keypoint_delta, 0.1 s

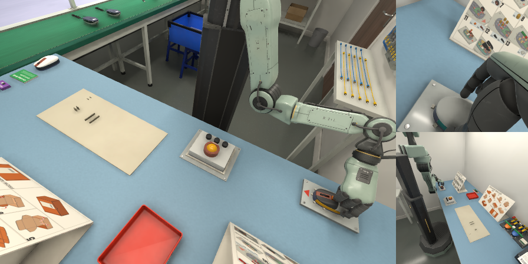R 557 569 212, 14 99 -8, -47 -1 -88, 37, tips 19 17 149, 19 92 150, 8 54 77, -14 51 68. Base. Camera 621, 9 76 64, 99 -11 0

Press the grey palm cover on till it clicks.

R500500500503500505497500495t500496500i500506500m500498509r500497508 B500500500
